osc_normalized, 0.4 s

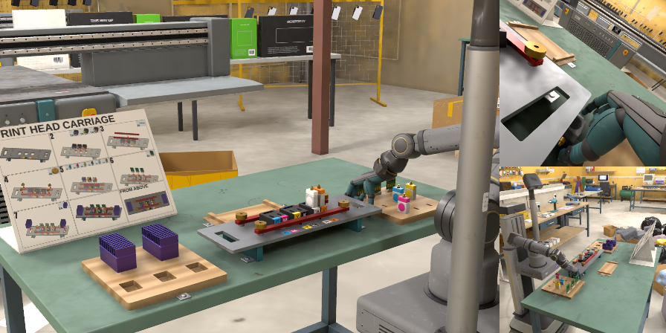R 481 -108 834, -3 24 -97, 99 11 0, 42, tips 13 2 104, 13 77 106, 5 37 62. Base. Camera -693 1029 1390, 80 -54 -26, -56 -83 -1

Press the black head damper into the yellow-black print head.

[0.004, 0.000, 0.005, 0.000, 0.000, 0.000, 0.21, -0.001, 0.047, -0.003, 0.000, -0.047, -0.004, 0.000, 0.000, 0.000, 0.000, 0.000, 0.000]
